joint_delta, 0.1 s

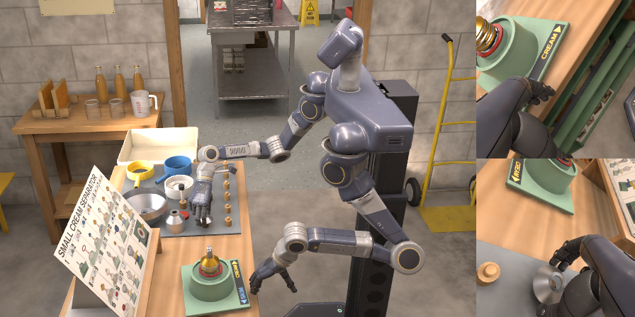R joints 41 38 -65 80 65 -73 -55, 492 -100 46, 1 2 -100, 27 96 2, 55, tips 15 10 125, 24 80 126, 6 80 125, -10 40 64, -22 39 58. L joints -40 -39 47 126 37 -75 -21, 264 255 38, -23 7 -97, -89 39 23, 96, tips 15 12 123, 21 -106 124, 4 -106 125, -13 -107 122, -28 -104 102. Torso joints 620. Base. Camera 380 1322 1093, -1 -87 -49, -100 2 -2

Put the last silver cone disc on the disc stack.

R461533518548498470584498t500501500i500499500m500500500r500500500l500500500 L500500500500500500500500 B500500500
